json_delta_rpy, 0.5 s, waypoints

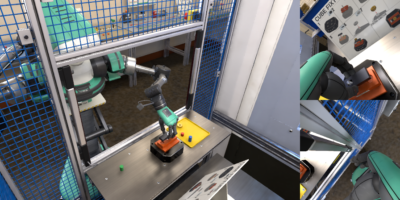R 281 -106 378, 18 79 -58, 35 -60 -72, 96, tips 15 -12 123, 21 106 124, 4 106 125, -13 107 122, -28 104 102. L 544 247 118, 1 5 -100, -99 -15 -2, 20, tips 15 -29 124, 24 -64 125, 7 -64 125, -10 -43 56, -22 -42 51. Base. Camera 1100 -258 821, -67 48 -56, 57 82 2

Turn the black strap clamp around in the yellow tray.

{"right": {"position": {"x": -0.3, "y": 0.0, "z": 0.1}}, "left": {"position": {"x": 0.0, "y": -0.4, "z": -3.1}, "grip": 0.05, "thumb": {"thumb_x": 3.3, "thumb_y": -27.1, "thumb_z": -10.0}, "index": {"index_x": -2.6, "index_y": 14.7, "index_z": -5.0}, "middle": {"middle_x": -0.9, "middle_y": 12.7, "middle_z": -5.7}, "ring": {"ring_x": -0.3, "ring_y": 0.5, "ring_z": -0.6}, "little": {"little_x": 0.6, "little_y": 0.4, "little_z": 0.0}}, "base": {"forward": 0.0, "left": 0.1, "turn_left": 0.0}}
